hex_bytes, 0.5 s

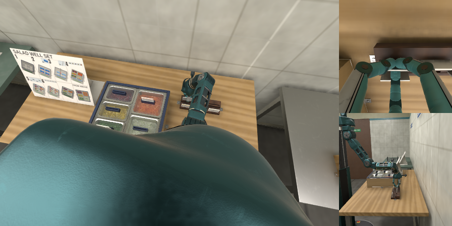R 117 789 457, 0 100 0, 76 0 -65, 3, tips 0 -8 151, 7 4 151, -11 6 152. Base. Camera 846, 0 91 41, 100 0 0

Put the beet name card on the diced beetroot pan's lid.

8037EE730800800800FFF80080D7FC7F37F97FC80F7F87F8800800800
